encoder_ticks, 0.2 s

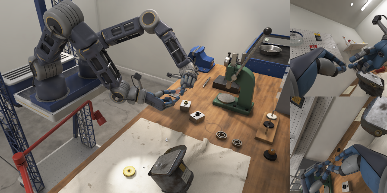R joints 13 41 22 119 -22 -55 110, 792 15 227, 51 85 12, 80 -41 -44, 8, tips 12 24 105, 13 54 105, 5 37 62, -8 34 55. L joints 36 63 39 84 -99 -67 55, 809 47 233, 19 -89 -41, -40 32 -86, 0, tips 13 -32 104, 14 -46 105, 5 -37 55, -8 -36 49. Torso joints 626. Camera 1123 -674 704, -48 70 -54, 83 56 -1
2193,2515,2301,3406,1793,1425,3302,8,12,24,105,13,54,105,5,37,62,-8,34,55,2457,2766,2495,3008,923,1287,2672,0,13,-32,104,14,-46,105,5,-37,55,-8,-36,49,626

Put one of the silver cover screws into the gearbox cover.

2171,2534,2297,3394,1826,1382,3264,9,12,24,105,12,54,105,5,37,62,-8,34,55,2457,2766,2495,3009,923,1287,2671,0,14,-38,102,15,-40,103,5,-37,55,-8,-36,49,626
